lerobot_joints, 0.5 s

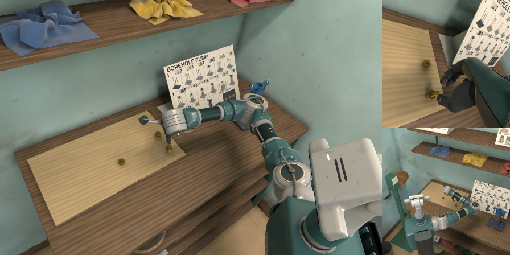R joints 67 74 -63 115 -128 114 -70, 460 -405 112, 0 0 -100, 16 -99 0, 21, tips 15 28 124, 24 64 125, 6 65 125, -10 40 66, -21 39 60. Torso joints 703. Base. Camera 340 260 886, 4 -69 -72, -98 -18 12
{"j1.pos": 67.4, "j2.pos": 73.5, "j3.pos": -62.7, "j4.pos": 114.6, "j5.pos": -128.2, "j6.pos": 113.7, "j7.pos": -69.7, "grip.pos": 22, "thumb_x.pos": 15.1, "thumb_y.pos": 28.5, "thumb_z.pos": 124.4, "index_x.pos": 23.7, "index_y.pos": 64.3, "index_z.pos": 125.1, "middle_x.pos": 6.5, "middle_y.pos": 65.0, "middle_z.pos": 124.7, "ring_x.pos": -9.7, "ring_y.pos": 40.1, "ring_z.pos": 66.2, "little_x.pos": -21.4, "little_y.pos": 39.0, "little_z.pos": 59.7, "t1.pos": 702.8, "forward.pos": 0.0, "left.pos": 0.0, "turn_left.pos": 0.0}

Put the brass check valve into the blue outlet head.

{"j1.pos": 64.3, "j2.pos": 74.4, "j3.pos": -64.1, "j4.pos": 115.2, "j5.pos": -129.5, "j6.pos": 110.4, "j7.pos": -67.7, "grip.pos": 22, "thumb_x.pos": 15.3, "thumb_y.pos": 28.3, "thumb_z.pos": 124.4, "index_x.pos": 23.7, "index_y.pos": 63.8, "index_z.pos": 125.0, "middle_x.pos": 6.4, "middle_y.pos": 64.6, "middle_z.pos": 124.7, "ring_x.pos": -9.8, "ring_y.pos": 40.2, "ring_z.pos": 66.7, "little_x.pos": -21.3, "little_y.pos": 39.1, "little_z.pos": 59.8, "t1.pos": 702.8, "forward.pos": 0.0, "left.pos": -0.1, "turn_left.pos": 0.0}
